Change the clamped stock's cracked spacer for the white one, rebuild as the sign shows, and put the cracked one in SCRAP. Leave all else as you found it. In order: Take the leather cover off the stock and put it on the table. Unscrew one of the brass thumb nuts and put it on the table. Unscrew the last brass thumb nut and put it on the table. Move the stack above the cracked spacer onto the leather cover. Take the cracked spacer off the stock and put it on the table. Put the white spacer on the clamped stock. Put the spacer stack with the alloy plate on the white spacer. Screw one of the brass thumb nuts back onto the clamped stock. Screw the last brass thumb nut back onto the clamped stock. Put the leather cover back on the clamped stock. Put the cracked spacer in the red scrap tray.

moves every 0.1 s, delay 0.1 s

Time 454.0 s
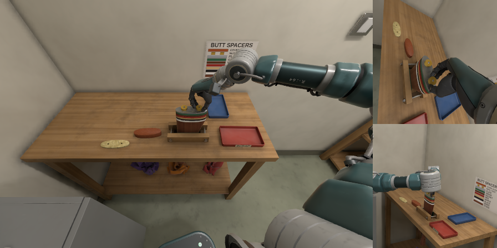C548 R516596354500600500422500562021t515529624i524565625m506565625r490540566l479539559e608541295 E482548

Rt501511496m500496498r500500497
R501500500500503500500t501512497i500494499m500496499r500500497l501501497
R501500499500512500500r500500497
R501500499500521501500i499494499m500496499r500500497l500500498
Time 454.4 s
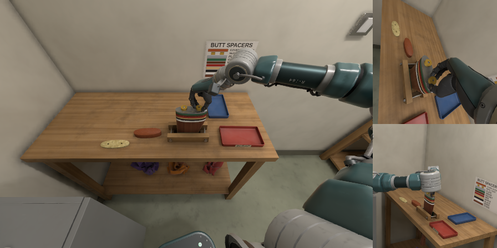C548 R516596354500600500424500565018t515531624i524564625m506563624r490540562l479540555e607541295 E482548

R501501499499527501500t502513496i499494498m500495498r500500497l500500498e489488509
R501501499499531501500t503513496l500500498
R500501499499535500500r500501498l500501498
R500502499499540500500r500501498l500501498
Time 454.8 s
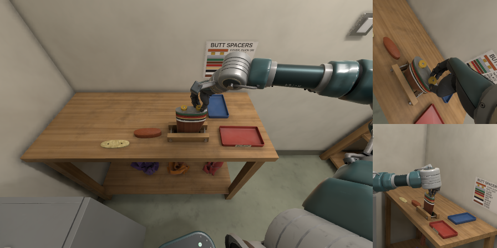C548 R517596354500600500457500590018t514531624i524564625m507563624r490540559l479540553e606538296 E482548

R500502499499546501500e462477527
R500502499499551501500
R500502499499554501500t504513496r499501499l500501499
R500502499498555500500e442483531
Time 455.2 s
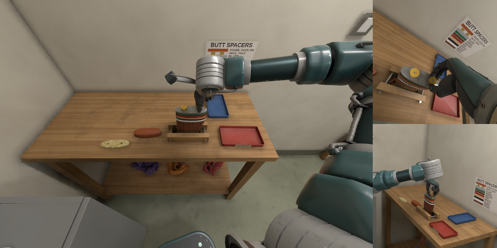C548 R517596354499600500534500594018t514531624i524563625m507563624r490541557l478541551e589528308 E482548

R501502499498555500500
R501502500498556500500t504514496m499496499r500502499
R501502500499556501500e452500520
R501502499499556501500
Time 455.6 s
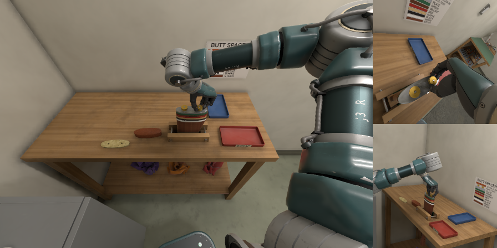C548 R517596354500600501592500540018t514531624i524563625m506563624r490543556l478542551e570525316 E482548

R502502499498556501500e463504513
R502502499498556501500e466502510
R502501499498557501500
R503501499498557501500
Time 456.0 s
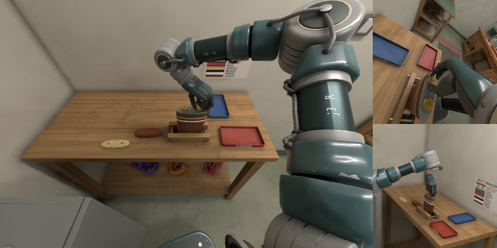C548 R517595354501600501596500471018t514531624i524564625m506563624r490543556l478542551e562525318 E482548

R503501499498556502500e490514507
R503501499499556502500
R503500498499556502500
R503500498499557502500
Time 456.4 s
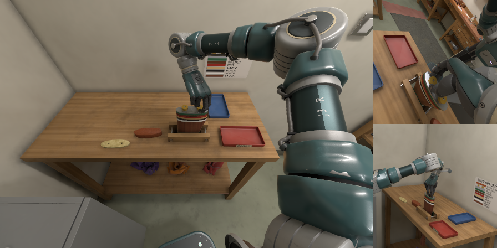C548 R517595354501600501544500410018t514531624i524564625m506563624r490543556l478542551e561528320 E482548

R503501499499557502500t505514496
R503500499499556502500
R503500498499556502500
R503501499500556502500
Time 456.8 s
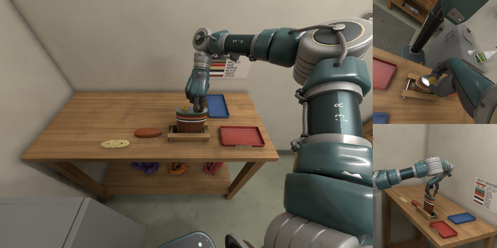C548 R517595353501600500456501410018t514531624i524563625m506563625r490543556l478542551e577531315 E482548

R503501499500556502500e540511482
R502500499500549503500
R501500500500529503500t504512497i498495499m500492498
Rt503511497m500489496
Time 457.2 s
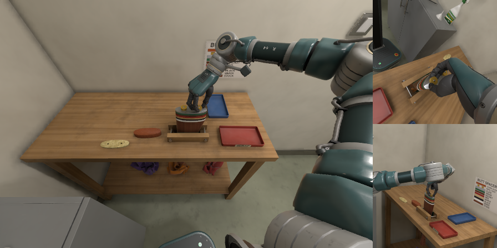C548 R517596353500600500412500453017t516533624i524562625m506567626r490543556l478542551e590534309 E482548

hold
hold
R501501501500520501500e508504495
R501501501500539501500e521507485
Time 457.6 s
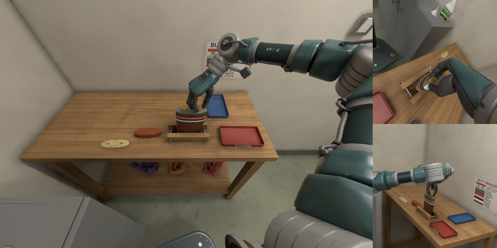C548 R517596353501600500406500465017t516531624i524563625m506564625r490543556l478542551e595535306 E482548

R502500500500543502500m500493497e523510483
R501500501500539502500
R501500502501534502500
R501500499500528502500t505510497i499494498m500494498e505500494
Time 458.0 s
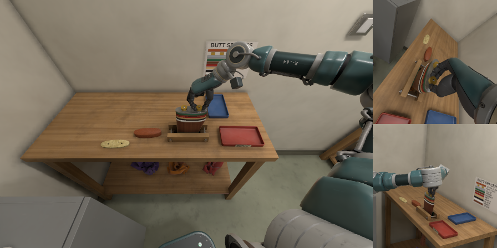C548 R516596354500600500401500516018t515531624i523564625m506564624r490543556l478542551e602537299 E482548

R501500498500517501500t505512497i499493498
Rt505514496
Rm499494498
hold
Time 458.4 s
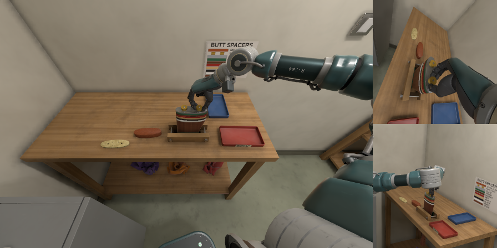C548 R516596354500600500407500536018t516531624i524563625m507564625r490543556l478542551e605537296 E482548

Rt502510497i499496498m500495498
Rt501503499i500498499m500498499
R501500500500501500500t500499500i500501500m501501500
Rt500499500i500501500m500501500
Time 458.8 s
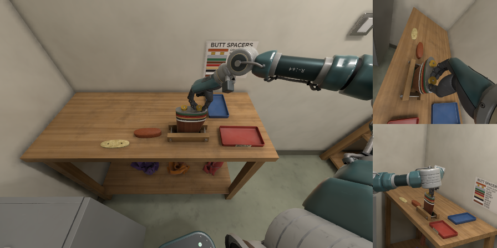C548 R516596354500600500407500536020t516529624i524564625m506564625r490543556l478542551e605537296 E482548

R501499499500498500500t500499500i500502500m500502500
R502499499500490500500t500498500i500503500m500503500
R502500499500481500500t500495500i500505500m500505500r500499501l500499501
R502502499500474499500t499494500r500499502
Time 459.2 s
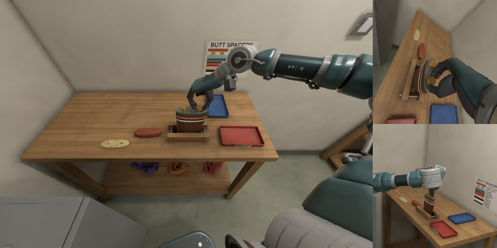C548 R516595354500600500404500527025t516527624i524567625m507567625r490543556l478542551e605537297 E482548

R501501499501470499500t499496500r500498506l500499504
R501501499500466500500r500499504l501497505
R501501498500462500500i500501500r500497504l501499506
R501501499500457499500r500499505
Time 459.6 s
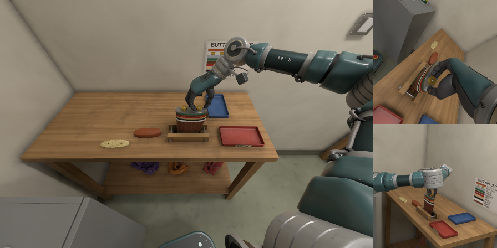C548 R516595354500600500402500481033t516523624i524570625m507570625r490541561l478539555e600540302 E482548

R501500499501454499500l500501503
R501500498501452499500r500501503l500500502
R501500498500450499500e451497528
R501501498500449499500r500500501
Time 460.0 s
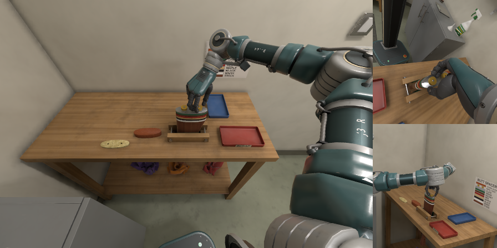C548 R516595353500600500436500423033t515522624i524571625m507570625r490540565l478539559e587541312 E482548

R501501499501449499500
R502501499501450499500
R502501499501450498500e457490512
R502502498502449498500e459479507
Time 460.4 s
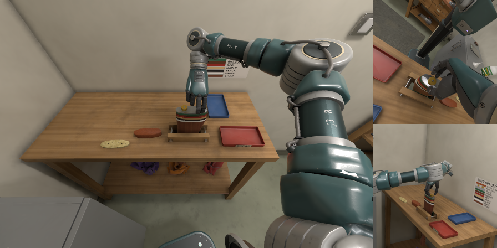C548 R516595353499600499505499400033t515522624i524571625m507570625r490540566l478539559e572540320 E482548

R501501498502449499500t500503500i500498500m500498500e465477503
R502501499501449499500t500505500i500496500m500496500e472481501
R502501499501453499500
R502501499500470499500t499504500i500502500m500496500
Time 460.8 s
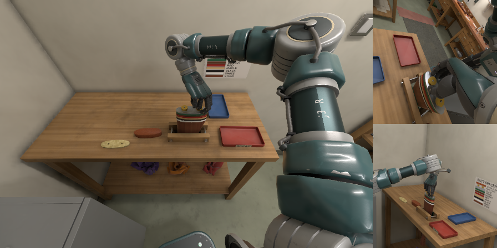C548 R517595353500600500577500436026t516526624i524568625m507567625r490540566l478539559e561529320 E482548

R502501499500489500500t499504500m500496500
Rt500502499i500499500m499500500
Rt501506499i500495500m500499500r500500499l501500499
R502501499500503500500t501510497i499492499m500497499r500500497l501500497
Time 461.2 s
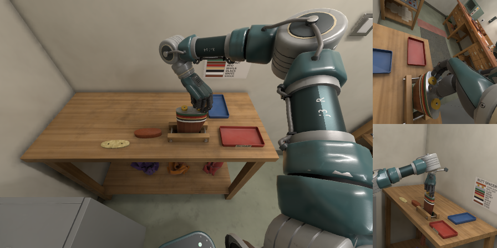C548 R517595353500600500583500444023t515529624i524568625m506565625r490540566l479539559e561529320 E482548

R502501499500520500500t501513496i499493498m500496498e489505504
R503500499500538500500t501513496i499494498m500495498r500500497
R503500499500546501500i499494499r500500497l501500498
R503500499499548501500t504512497l501500498
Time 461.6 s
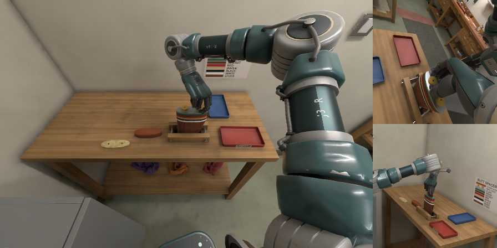C548 R517595353500600500558500418017t512531623i523564624m506563624r490540562l479539556e561529320 E482548

R503500499499549501500t507512497r500500497l500500498e508508500
R503500499500549501500t509512497i499496499r500500497l500500498
R504500499500549501500t512512497l500500498
R506500499499549501500i499494498r500501498l500501498
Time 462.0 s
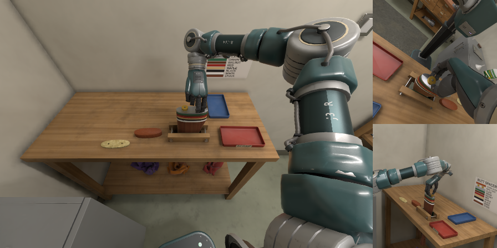C548 R516595353500600501492501400014t508533623i523564625m506560623r491540559l479539554e568532319 E482548

R506500499499549501500t513511497
R504500498500549501500r499501499l500501499
R503500498500549501500r499501499l500501499
R502500498500545502500e530508484
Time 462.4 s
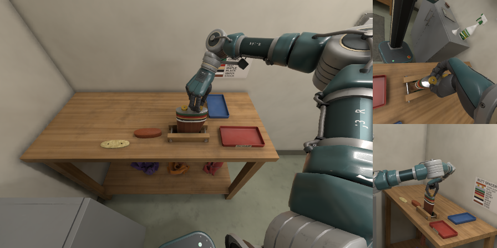C548 R517595353501600500430501429018t515531624i524564625m506564624r490541557l479541552e582533313 E482548

R501500499500528502500t506512497i498495499m499493498r500501499l500501499
R501501500500511501500t501510497r500501499
Rt499507498i499497499
Rt498509497i500496499m500492497r500502499
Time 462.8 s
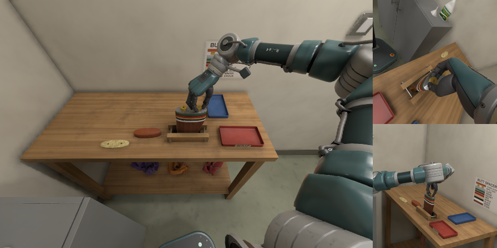C548 R516596353500600499410500457016t520532624i523563625m506564625r490542556l478542551e592535307 E482548

R501501501501503501500
R501501501501520501500t498511497e508504495
R502501500500537501500t497511497i499496499e519506486
R502500500500541501500e520506484
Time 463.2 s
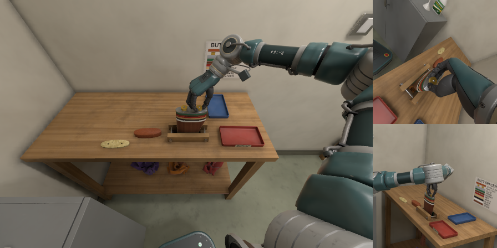C548 R516596353500600500403500475017t518532624i524563625m506564625r490543556l478542551e595535305 E482548

R501500500500538501500
R501500501500533502500e509498490
R501500501501528502500t504512497e505499494
R501501499501516501500t505511497i499496499m500495498
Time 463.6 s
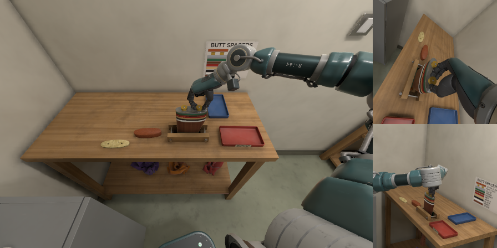C548 R516596354500600500404500527018t513531624i524564625m506563624r490543556l478542551e604537298 E482548

R501501498500506500500t505510498m500496499
Rt506511497
Rt506513496i499495498m499494498
Rt505511497i499496499m499495498
Rt501503500i500499500m500498500
Rt500499500i500501500m501501500
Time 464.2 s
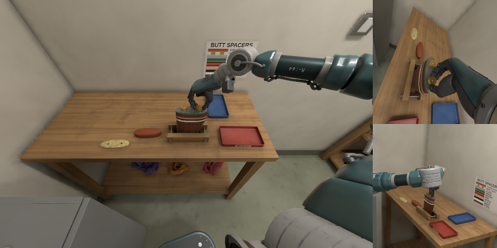C548 R516596354500600500407500536019t513530624i524564625m506564625r490543556l478542551e605537296 E482548

Rt500498500i500501500m501502500
R501501499t501498500i500502500m500502500
Rt501498500i500503500m500503500
Rt501494500i500506500m500506500r500499501l500499501
Rt502492500i500506500m500506500r500499502
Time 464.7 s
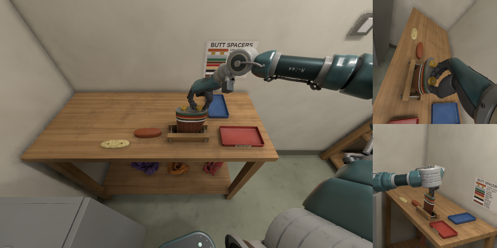C548 R516596354500600500407500536024t513527624i524566625m506566625r490543556l478542551e605537296 E482548

R502500499t502494500r500498506l501498505
Rt501498500r500499504l501499503
R502498499r500499507l500499503
R502485499r500499505l500499504
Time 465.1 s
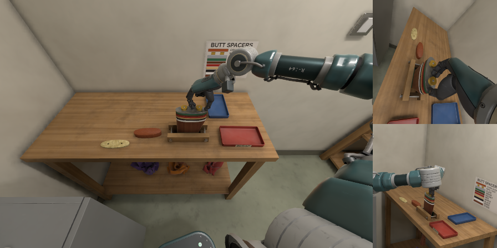C548 R516596354500600500407500536036t515521624i524572625m507572625r490541560l479540555e605537296 E482548

R502472499
R502478498l501500503
R501492498r500500501
hold
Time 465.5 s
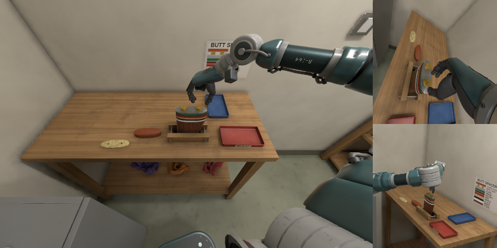C548 R516588354500600500407500536036t515521624i524572625m507572625r490540565l478539559e606535295 E482548

Rl500500501
hold
hold
Rt500499501i500502501m500501501
Rt500492501i500510502m500506501r500499505l500500501
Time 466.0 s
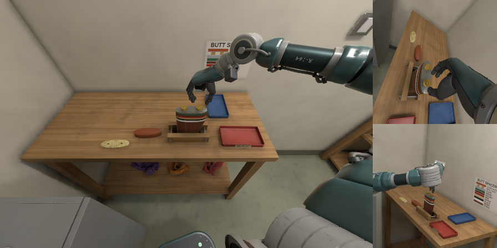C548 R516588354500600500407500536036t515521624i524572625m507572625r490540566l479539560e605535295 E482548

Rt500481502i499522502m499517502r499501526l501497513
Rt501473499i497525499m498527500r497527550l499509538
Rt501475497i497523497m498527499r496559549l494541547
Rm498518498r498559528l491563529
